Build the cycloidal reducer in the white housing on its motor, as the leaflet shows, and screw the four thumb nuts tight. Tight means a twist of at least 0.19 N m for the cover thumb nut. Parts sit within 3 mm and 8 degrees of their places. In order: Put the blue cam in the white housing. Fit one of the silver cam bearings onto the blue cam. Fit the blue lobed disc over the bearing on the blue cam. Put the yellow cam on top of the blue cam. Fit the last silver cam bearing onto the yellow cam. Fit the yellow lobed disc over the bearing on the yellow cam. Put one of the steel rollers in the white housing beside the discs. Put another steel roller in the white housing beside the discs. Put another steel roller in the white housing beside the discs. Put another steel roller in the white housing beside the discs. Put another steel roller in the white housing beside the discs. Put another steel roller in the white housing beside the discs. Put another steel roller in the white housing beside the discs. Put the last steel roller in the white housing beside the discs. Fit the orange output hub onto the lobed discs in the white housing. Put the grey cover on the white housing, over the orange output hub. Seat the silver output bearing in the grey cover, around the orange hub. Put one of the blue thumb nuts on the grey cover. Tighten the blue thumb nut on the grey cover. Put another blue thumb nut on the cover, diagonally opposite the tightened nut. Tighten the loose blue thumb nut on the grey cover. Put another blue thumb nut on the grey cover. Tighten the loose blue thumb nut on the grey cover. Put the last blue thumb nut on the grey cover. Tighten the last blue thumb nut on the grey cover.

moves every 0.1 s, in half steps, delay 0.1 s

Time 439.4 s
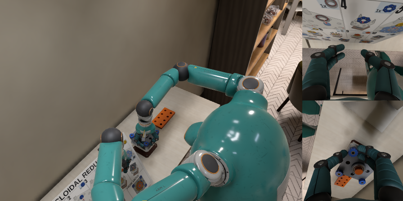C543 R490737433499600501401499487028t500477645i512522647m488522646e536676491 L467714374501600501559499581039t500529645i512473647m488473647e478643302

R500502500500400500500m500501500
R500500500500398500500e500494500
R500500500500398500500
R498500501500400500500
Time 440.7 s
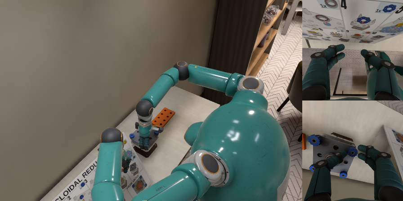C543 R490737433499600500476500403022t500480645i512519647m488519646e536676491 L467714374501600501559499581039t500529645i512473647m488473647e478643302

R500500500500504500500t500504500i500495500m500496500
R500500500500508500500t500499500i500495500m500496500
R500500500500516500500i500494500m500495500
R500500500500524500500t500507498i500495498m500496499e499492498
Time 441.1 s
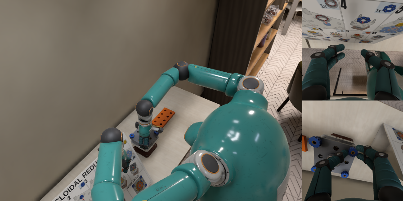C543 R490737433499600500469500405019t500479646i512515647m488516647e536676491 L467714374501600501559499581039t500529645i512473647m488473647e478643302

R500500500500534500500t500521492i500487494m500487495
R499500503500542500500t500532483i500479489m500479489
R500500500500544500500t500533481i500476488m500476488
R499500498500544500500t500533481i500475487m500475487
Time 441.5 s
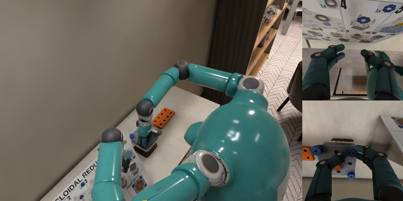C543 R490737433499600500443500418013t500483645i512514646m488515646e536675491 L467714374501600501559499581039t500529645i512473647m488473647e478643302

R499498498500544500500t500530484i500477489m500477489
R497498499500544500500t500524488i500481492m500481492
R497498499500544500500t500527486i500479490m500479491
R498498501500546500500t500531483i500476488m500477489
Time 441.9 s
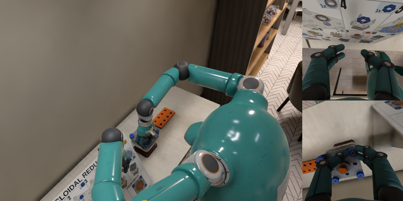C543 R490737433499600500420499441014t500483645i512513646m488515646e536676491 L467714374501600501559499581039t500529645i512473647m488473647e478643302

R498498501500546500500t500532482i500475488m500475488
R498498501500544500500
R498498501500544500500
R498498501500542500500
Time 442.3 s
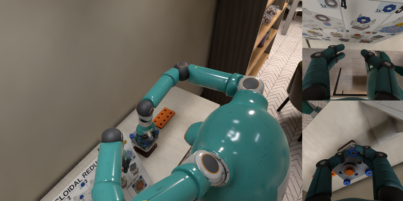C543 R490737433499600500405499470013t500483645i512513646m488515646e536677491 L467714374501600501559499581039t500529645i512473647m488473647e478643302

R498498501502528499500
hold
Ri500478489m500474487
hold
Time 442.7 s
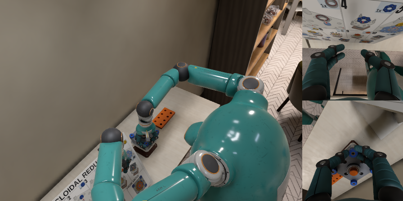C543 R490737432499600501402499481013t500484645i512511646m488516646e536677491 L467714374501600501559499581039t500529645i512473647m488473647e478643302

R500500500500500500500
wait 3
R499500503500498500500t500527485i500481491m500477489
R498498504500494500500t500512495i500492497m500490496
R498498505500482500500t500499500i500501500m500501500
R498498505500466500500t500498500i500502500m500502500
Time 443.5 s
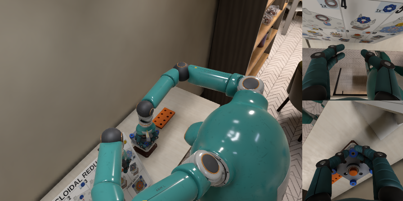C543 R490737432499600501403499477014t500483645i512512646m488516646e536677491 L467714374501600501559499581039t500529645i512473647m488473647e478643302

R498500504500438500500t500498500i500502500m500503500
R498500504500420500500t500497500i500503499m500504500
R499500503500444500500t500495500i500508499m500505500
R500500500500480500500t500494500i500508499
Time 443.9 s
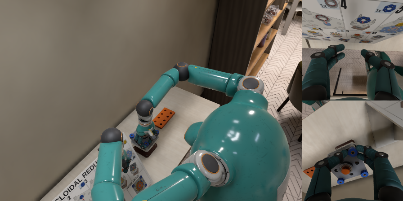C543 R490737433499600500423499437022t500479645i512517646m488520646e536677491 L467714374501600501559499581039t500529645i512473647m488473647e478643302

Rt500498500i500507500
Ri500503501
Rt500503500i500497501m500496500
Rt500504500
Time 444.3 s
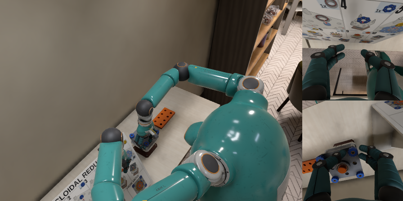C543 R490737433499600500425500434030t500475645i512524646m488523646e536677491 L467714374501600501559499581039t500529645i512473647m488473647e478643302

R500500500502502499500t500504500i500495500m500495500
Rt500504500i500495500m500495500
R500500500500504500500t500504500i500495500m500495500
R500500500500506500500t500504500i500495500m500495500
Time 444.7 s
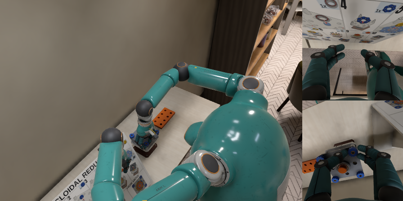C543 R490737433500600501424500435020t500480645i512518647m488517646e536677491 L467714374501600501559499581039t500529645i512473647m488473647e478643302

R500500500500508500500t500499500i500495500m500498500
R500500500500514500500t500505498i500495498m500495498
R500500500500524500500t500519492i500486494m500486494
R502500499500538500500t500530485i500479490m500478490
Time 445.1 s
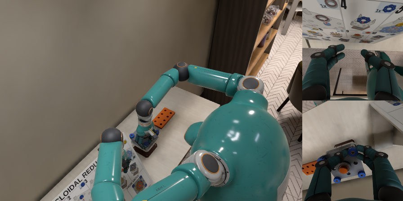C543 R490737433499600501418500442017t500481645i512515647m488515647e536677491 L467714374501600501559499581039t500529645i512473647m488473647e478643302

R502500499500548500500t500524489i500483493m500482493
R500500500500550500500t500525487i500481492m500479491e500496500
R500500500500548500500t500528485i500479490m500476489
R498500501500532500500t500530483i500478489m500473487
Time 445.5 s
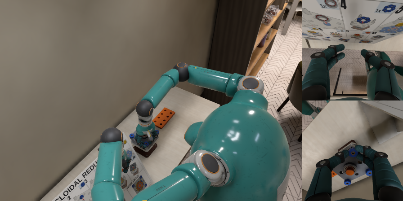C543 R490737433499600501404500473014t500483645i512513646m488515646e536677491 L467714374501600501559499581039t500529645i512473647m488473647e478643302

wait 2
Rt500524488i500483492m500480491
Rt500508497i500494498m500493498
Rt500499500i500501500m500501500
Rt500498500i500502500m500502500
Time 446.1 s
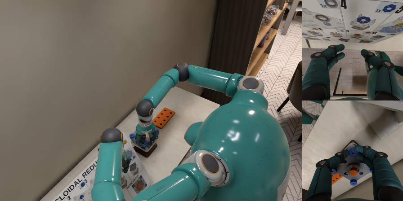C543 R490737432499600501402499481015t500482645i512513646m488515647e536677491 L467714374501600501559499581039t500529645i512473647m488473647e478643302

Rt500497500i500503500m500503500
Rt500497500i500504500m500504500
Rt500493500i500510500m500508500
Ri500511500
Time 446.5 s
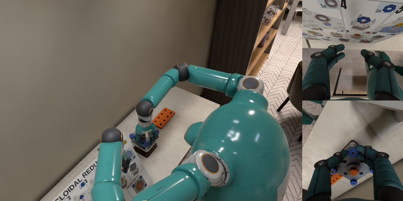C543 R490737433499600501402499482022t500478645i512517646m488519647e536677491 L467714374501600501559499581039t500529645i512473647m488473647e478643302

Rt500497500i500507500
Rm500502500
hold
hold
R504470502t500491501i500509501m500509500
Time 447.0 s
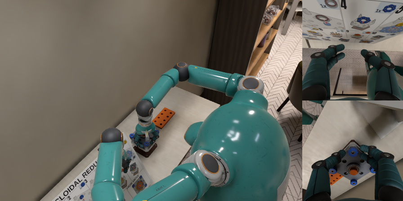C543 R490737433499600501402499482034t500474645i512526646m488525647e536677491 L467714374501600501559499581039t500529645i512473647m488473647e478643302

R509442511t500487501i500512501m500513500
R522428531t500488500i500511500
R537428548
R543432560
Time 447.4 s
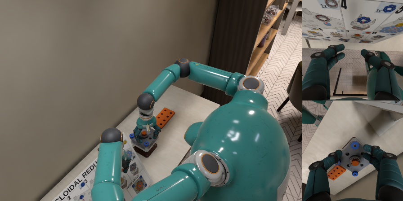C543 R494725437499600501402499482056t500463646i512536647m488536647e541669497 L467714374501600501559498581039t500529645i512473647m488473647e478643302

R544442562
R539456552
R528470537502500499500e533476530
R514486520
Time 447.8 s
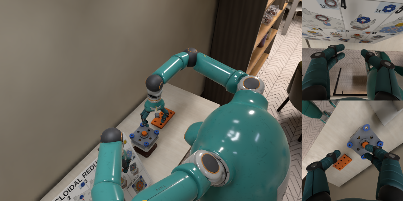C543 R502714448499600500402499482059t500461645i512538646m488538647e548665506 L467714374501600501559498581039t500529645i512473647m488473647e478643302

R504494507
hold
hold
hold
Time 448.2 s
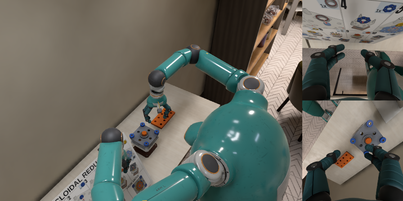C543 R504712451499600501402499482059t500461645i512538646m488538647e551663508 L467714374501600501559499581039t500529645i512473647m488473647e478643302

hold
hold
hold
hold
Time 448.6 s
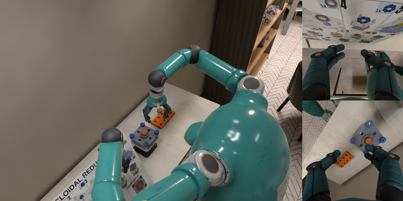C543 R504712451499600501402499482059t500461645i512538646m488538647e551663507 L467714374501600501559499581039t500529645i512473647m488473647e478643302

hold
hold
hold
hold
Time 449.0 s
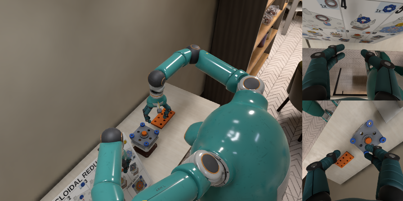C543 R504712451499600501402499482059t500461645i512538646m488538647e551663507 L467714374501600501559499581039t500529645i512473647m488473647e478643302

done
